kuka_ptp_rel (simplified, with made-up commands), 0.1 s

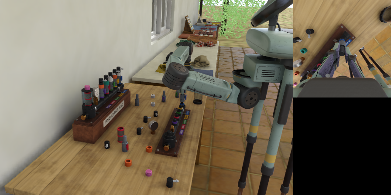R joints -24 105 71 123 66 97 134, 502 -243 954, 0 0 -100, -84 -54 0, 13. Torso joints 618. Base. Camera 559 1189 1459, 10 -93 -36, -99 -12 2

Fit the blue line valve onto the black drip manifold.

PTP_REL {A1 -0.04, A2 -0.47, A3 0.75, A4 0.44, A5 0.74, A6 -0.45, A7 -0.10}
GRIP(6.3)
